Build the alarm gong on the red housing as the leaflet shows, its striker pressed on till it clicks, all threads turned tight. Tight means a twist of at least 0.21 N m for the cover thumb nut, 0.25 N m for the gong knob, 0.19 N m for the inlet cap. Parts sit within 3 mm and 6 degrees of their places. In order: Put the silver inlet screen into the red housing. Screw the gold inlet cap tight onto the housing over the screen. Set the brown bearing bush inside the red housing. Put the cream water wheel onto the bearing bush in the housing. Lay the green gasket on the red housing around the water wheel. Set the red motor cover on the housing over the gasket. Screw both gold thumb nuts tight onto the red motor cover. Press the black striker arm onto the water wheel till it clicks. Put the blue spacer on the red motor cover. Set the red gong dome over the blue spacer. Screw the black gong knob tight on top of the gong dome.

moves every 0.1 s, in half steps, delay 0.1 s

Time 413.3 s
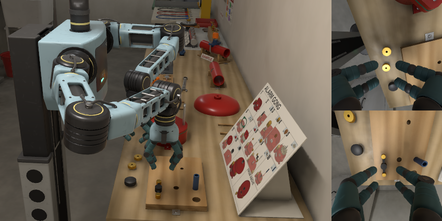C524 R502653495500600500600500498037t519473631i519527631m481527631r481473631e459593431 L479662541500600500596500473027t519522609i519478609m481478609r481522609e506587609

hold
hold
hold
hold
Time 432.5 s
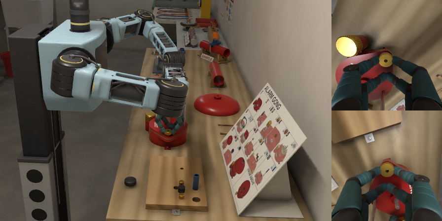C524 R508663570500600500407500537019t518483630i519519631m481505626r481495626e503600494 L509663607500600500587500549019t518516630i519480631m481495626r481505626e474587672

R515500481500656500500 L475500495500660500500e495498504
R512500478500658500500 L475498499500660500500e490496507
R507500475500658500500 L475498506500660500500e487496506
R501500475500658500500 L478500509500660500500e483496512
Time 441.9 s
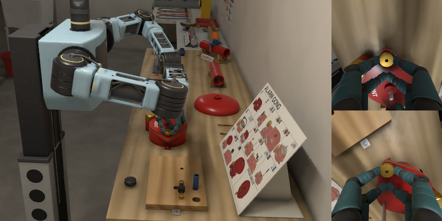C524 R509663569500600500419500558019t518483630i519518631m481505627r481495627e503601493 L506664606500600500597500476019t519517630i519482631m481495626r481505626e474586672

R510498476500660500500e496516478 L479496515500662500500e476494511
R505498474500660500500e495514476 L483496520502662499500e476492509
R500498473500660500500e495514476 L488496522502662499500e478494511
R494498473500662500500 L495496525502662499500e475496514
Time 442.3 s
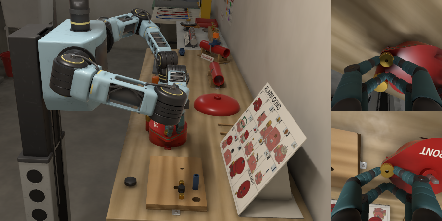C524 R511663565500600500493500600019t518483630i519519631m481505627r481495627e502604490 L502664609500600500541500409019t519517630i519482631m481495626r481505626e470586674

R489498476500662500500 L501496523500662500500e477498513
R485498477500662500500 L507496523500660500500e480500510
R480498481498660501500 L513496521499660498500e483498507
R477498486500662500500 L516496518499662498500e494496500
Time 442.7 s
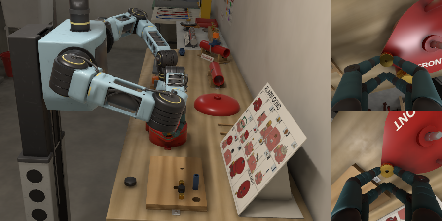C524 R509663562500600500574500568019t518483630i519518631m481505627r481495627e501607486 L502664613499600500455500411019t519517630i519482631m481495626r481505626e467586676

R474498491500662500500 L521496513499662498500e498492501
R474498495500662500500 L523496508500662500500
R475500501501660502500 L526496503500662500500
R477498507501660502500 L526496496500662500500
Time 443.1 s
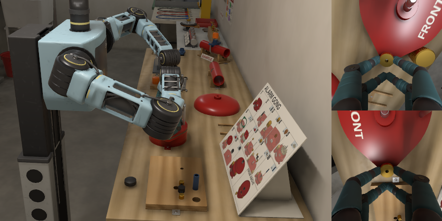C524 R505663561500600500599500485019t518483630i519518631m481505627r481495627e499612484 L506664616500600500402500479019t519517630i519482631m481495626r481505626e466585676

R478498511502660499500 L524496491500662500500
R482500516500662500500e486536523 L523496485500662500500e525488486
R486498515500632500500 L516496485500630500500e522488489
R492498509500584500500 L509496487500582500500i500540474e516492491
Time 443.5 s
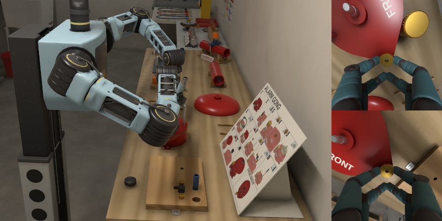C524 R502664563500600500551500414019t518483630i519518631m481505627r481495627e497619487 L510664615500600500422500563019t519517630i519482631m481495626r481505626e469585675

Le506496498
hold
hold
L499496496500500500500
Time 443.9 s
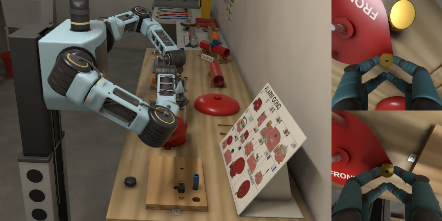C524 R502664564500600500528500404019t518483630i519518631m481505627r481495627e496620489 L511664614500600500441500581019t519517630i519482631m481495626r481505626e471584674

hold
hold
Rt501520491i499470484m500480487r500520487 Lt500480492i500531484m500518489r500482489
Rt500506498i500490497m500494497r500506497 Lt500494498i500510497m500506497r500495497
Rt500499500i500501500m500501500r500499500 Lt500501500i500499500m500499500r500501500
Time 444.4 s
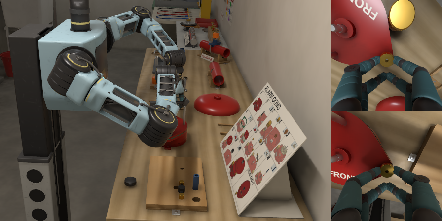C524 R502663564500600500528500404020t518483631i519519631m481505627r481495627e496620489 L511664614500600500441500581020t519518631i519482631m481495626r481505626e471584674

Rt500497500i500503500m500503500r500497500 Lt500503500i500496500m500497500r500503500
R497500497t500496500i500505500m500506501r500494501 Lt500504500i500494500m500493501r500506501
Rt500493500i500508500m500513502r500487502 Lt500506500i500493500m500488503r500512503
Rt501493500i500504500m500514503r500486503 Lt500506500i500496500m500487504r500514504
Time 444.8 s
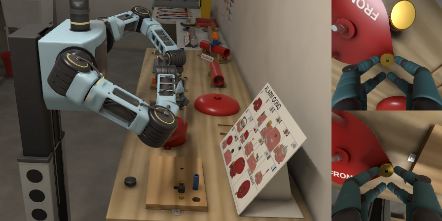C524 R502663564500600500528500404028t518478631i519522631m481510628r481490628e496620488 L511663614500600500441500581029t519523631i519477631m481490627r481510627e471584674

Rt501498500m500512502r500488502 Lt500502500i500499500m500489503r500512503
R499498496500488500500i500499500r500492502 L496498501500488500500t500499500m500492502r500508502
R502498491500446500500t500502500m500504501 L491498505500446500500
R507498483500398500500 L484498509500398500500
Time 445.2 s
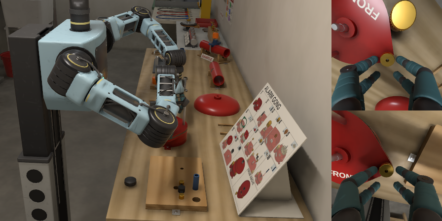C524 R502664564500600500531500405035t519474631i519526631m481523630r481477631e496620488 L511663614500600500438500579034t519526631i519475631m481477630r481523631e471584674

R513498481500362500500m500502501 L478498509500362500500r500502500
R517498480500346500500r500499500 L475498506500346500500m500499500e481504508
R519498486502342499500 L473500502500340500500r500501500
R522500489500340500500 L472500498500338500500
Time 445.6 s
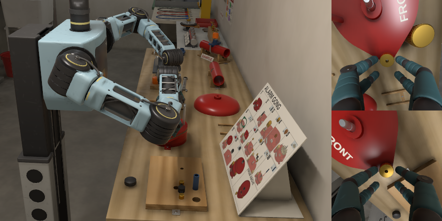C524 R504663561500600500586500449034t519475631i519525631m481525631r481476631e498616486 L508663615500600500402500518034t519525631i519475631m481476631r481525631e467585676

R524500497500340500500e515460493 L474498491500338500500
R523500501500340500500 L475498487500338500500
R521498508500340500500 L480498481500338500500
R519498513500338500500 L483500478500338500500e513498494
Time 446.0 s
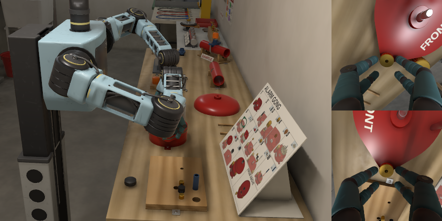C524 R508664561500600500594500535034t519475631i519525631m481525631r481475631e500610485 L504663614500600500425500434034t519525631i519475631m481475631r481525631e465586677

R515498516500338500500 L490498474500338500500e520496492
R512498519500338500500 L494498473500338500500e527496486
R504498522500340500500 L500498473500338500500e529496485
R501498523500340500500 L505500474500338500500
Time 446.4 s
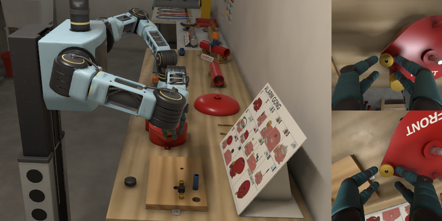C524 R511664564500600500532500595034t519475631i519525631m481525631r481475631e502606487 L502663611500600500504500400034t519525631i519475631m481475631r481525631e468586676

R494498523500340500500 L510500476500338500500
R490498522500340500500 L513498479500338500500
R483500520500340500500 L518498484500338500500
R480500517500338500500e505480517 L521498487500338500500e522502489
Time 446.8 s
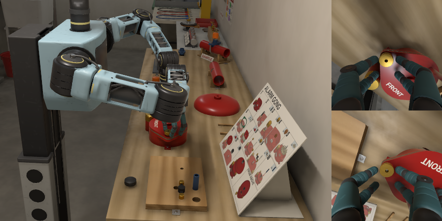C524 R510663568500600500446500584034t519475631i519525631m481525631r481475631e503603491 L504664607500600500581500441034t519525631i519475631m481475631r481525631e472586673

R476498511500338500500 L523498493500338500500e516500491
R475498506500338500500 L523498499500338500500e514500490
R473498500500340500500 L523498506500338500500e505502496
R473500494500340500500 L520500511500338500500e500504500
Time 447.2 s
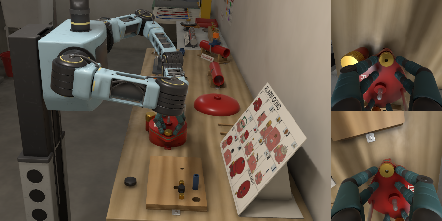C524 R507663570500600500401500511034t519475631i519525631m481525631r481475631e503600494 L508663607499600500597501526034t519525631i519475631m481475631r481525631e475587672

R474498489500340500500 L517498516502338499500e493504506
R476498484500340500500 L512498519502338499500e488504510
R480498481501340502500 L506498521502338499500e488508508
R483500478501350502500 L502500520500350500500e482504510
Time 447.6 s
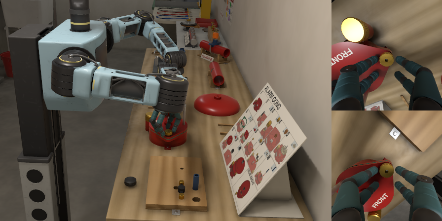C524 R503663568500600500429500430034t519475631i519525631m481525631r481475631e504597493 L511663609500600500540500592034t519525631i519475631m481475631r481525631e474587672

R490500482500394500500 L498500515500394500500
R495500489500442500500 L498498509500440500500
L498498501
hold
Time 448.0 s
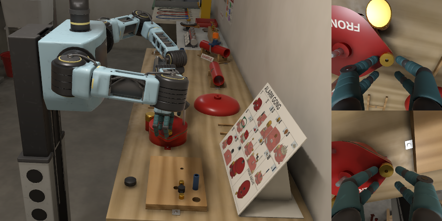C524 R502664566500600500478500403034t519475631i519525631m481525631r481475631e504595491 L511663612500600500483500599034t519525631i519475631m481475631r481525631e472588674

R498498499500498500500
hold
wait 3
R497498497 L496498495
hold
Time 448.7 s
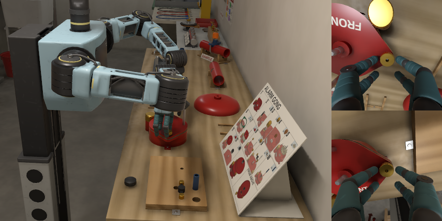C524 R502663566500600500479500402034t519475631i519525631m481525631r481475631e504595491 L512663612499600500482500598034t519525631i519475631m481475631r481525631e472588674

hold
hold
hold
R499500498t500512500i500488500m500488500r500512500 L500500500t500488500i500512500m500511500r500489500
L501500502
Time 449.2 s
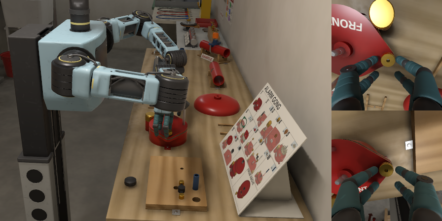C524 R501663566500600500479500402034t519475631i519525631m481525631r481475631e504595491 L511663611499600500482500598034t519525631i519475631m481475631r481525631e472588673

Rt500509500i500491500m500491500r500509500 Lt500497500i500511500m500511500r500488500
R499500498t500506497i500489495m500492496r500508496 L499498498t500493497i500510496m500507497r500493497
Rt500516492i500473486m500479488r500520489 Lt500483492i500526486m500520489r500480489
Rt500526485i500461474m500468477r500531478 Lt500476488i500535479m500527483r500474483
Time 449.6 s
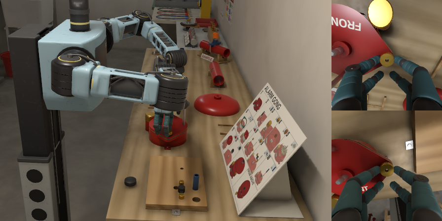C524 R502663566500600500479500402023t519480632i519520632m481514631r481486631e504595491 L511663612499600500482500598023t519520632i519481632m481487630r481513630e472588673

Ri500462476m500474482r500526482 Lt500481491i500528485m500516490r500484490
R501498498500508500500t500528486i500459474m500475483r500525483 L499498496499508498500i500527486m500512493r500488493
R504498505502550499500 L499498490500550500500
R508498512502598499500 L499498482500598500500t499482493
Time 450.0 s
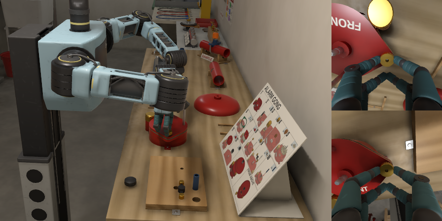C524 R501664566500600500479500402020t518482630i519518631m481505626r481495626e504595491 L511664612500600500483500598020t519519630i519482631m481495626r481505626e472588674

R513498515499636498500 L495498476502638499500
R519498513499654498500 L490498474502654499500t500481492i500530484m500514492r500487492e515494489
R524498510499660498500 L485498477500660500500t500479490i500533480m500517489r500483489e514490490
R526498505499662498500 L481498479500662500500t500476489i500536478m500520487r500480487
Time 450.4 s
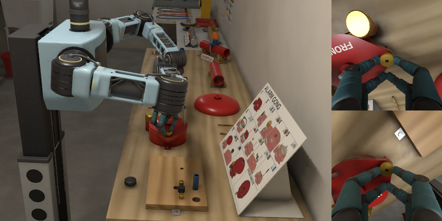C524 R503664569499600500427500432020t518482630i519518631m481505626r481495626e504598493 L511664609500600500543500590020t518519630i519482631m481495626r481505626e474588672

R527498498500662500500e499510502 L478498484500662500500t500475488i500538476m500522485r500478485
R525498492500662500500 L476498489500662500500
R523498487500662500500 L474498495502662499500
R521498481499662498500 L473498500501662498500e487494506
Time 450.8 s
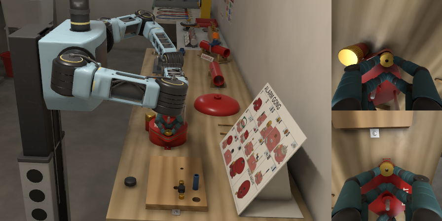C524 R507664570499600500401499514019t518482630i519518631m481505626r481495626e503600494 L508664607499600500597501523020t519518630i519482631m481495626r481505626e475587672

R516498478498662499500 L475498506499662498500
R513498473498662501500 L478496511500662500500
R506498471500662500500e496514478 L482496516500662500500
R501498470500662500500e495514476 L485498519500662500500
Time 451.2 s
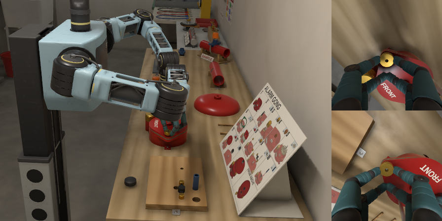C524 R511664568500600500448500586019t518482630i519518631m481505626r481495626e503603492 L504664607500600500578500438020t519518630i519482631m481495626r481505626e472586673

R493498471500662500500e493518477 L492498521500662500500
R487498472500662500500e493518477 L496498522499662498500
R482498476500662500500 L503498522499662498500
R477498480501662502500 L508498520499662498500
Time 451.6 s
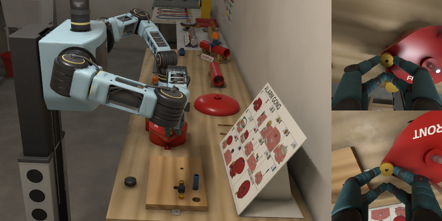C524 R511664563500600500534500594019t518482630i519518631m481505626r481495626e502605487 L502664611499600500501500400020t519518630i519482631m481495626r481505626e468586675

R474498485501662502500 L512498519500662500500e490496503
R472498490501662502500 L517498516500662500500e498494501
R472498496500662500500 L520498511500662500500t500476489i500538475e507488496
R471498502500664500500i499460474 L523498506500662500500
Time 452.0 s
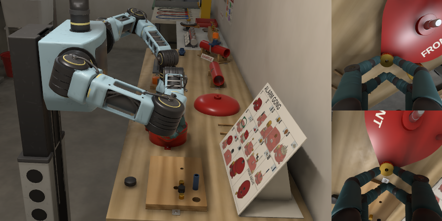C524 R508664560500600500594500533019t518482630i519518631m481505626r481495626e500610484 L504664615500600500422500437020t518518630i519482631m481495626r481505626e465586677

R474498510500664500500i499460474 L525498501500662500500
R477498513502662499500i499460474 L524498495500664500500
R480498518502662499500i499460474e487536521 L524498489500662500500
R485498521502654499500i498460474e488532522 L521498485500654500500
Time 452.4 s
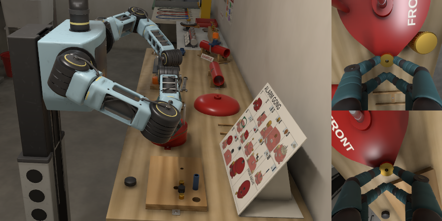C524 R503664561500600500585500447019t518482630i519518631m481505626r481495626e498616485 L508664615500600500402500521019t518518630i519482631m481495626r481505626e467585676

R493498517500614500500i498460474 L515498487500612500500
R498498509500566500500i498460474 L508498491500564500500
Rt501526487i498460473 L503498495500526500500
Ri498460474
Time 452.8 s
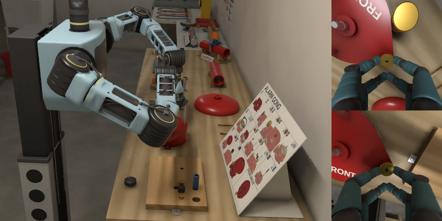C524 R501664563500600500533500406019t518482630i519518631m481505626r481495626e496620488 L510664614500600500438500579019t518518630i519483630m481495626r481505626e471584674

Ri498460474
Ri498460474
R499500498500500500500i498460473
Ri498460473
Ri498460473
Ri498460474
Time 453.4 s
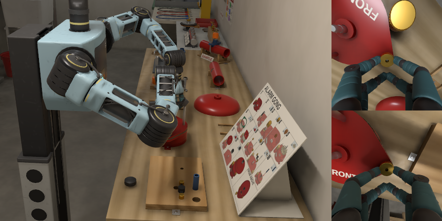C524 R501664564499600499529500404018t518483630i519517631m481505626r481495626e496620488 L511664614500600500441500581019t518518630i519483630m481495626r481505626e471584674

R499500498i498460474
Ri498460474
Rt501526488m500476483r500524483 Lm500521485r500479485
Rm500477483 Lm500520485r500480485
Rt501519492i500470484m500484489r500516489 Lt500483493i500529485m500514491r500486491
Rt500505498i500491496m500497497r500503497 Lt500495499i500509497m500502498r500498498
Rt499498500i500501500m500504500r500495500 Lt500501500i500499500m500496500r500504500
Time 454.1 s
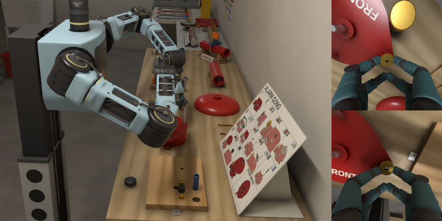C524 R501664563499600499529500404018t519483630i519517631m481505626r481495626e496620488 L511664614500600500441500581020t518518630i519483630m481495625r481505625e471584674

Rt499497500i500503500m500507501r500493501 Lt500503500i500497500m500494501r500506501
Rt500495500i500505500m500510501r500491501 Lt500504500i500495500m500491502r500509502
Rt501493500i500506500m500514503r500487503 Lt500505500i500494500m500487503r500513503
Rt501493501m500513504r500487504 L498498499t500505500m500487504r500513504
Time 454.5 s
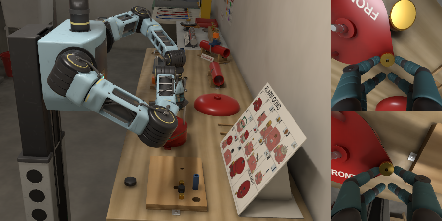C524 R501664564499600499529500404026t518479630i519521631m481511626r481488626e496620488 L511664614500600500441500581027t519522630i519479631m481489626r481511626e471584674

Rt500498501m500510503 Lt500501500m500489503r500510503
R499498496502490499500t500501501i500501500m500506502r500494502 L496498499500488500500i500499500m500493502r500507502
R505498490501448498500 L491498505500446500500
R512498486501400498500m500502501r500498501 L486500508500398500500m500498501r500502501
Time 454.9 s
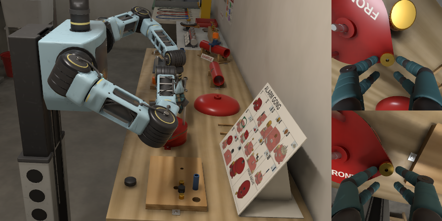C524 R501664563499600500530500405035t518474631i519525631m481524630r481476630e496620488 L511664614500600500440500580034t519526630i519475631m481476630r481523630e471584674

R518498482500364500500 L480500508500362500500t500500501
R520498482500346500500e515458481 L475500506500346500500e480506510
R521498485500342500500r500501500e516458485 L471498502500340500500m500501500e483504512
R522498489500340500500m500499500r500501500e514460490 L472498498500338500500e485502507
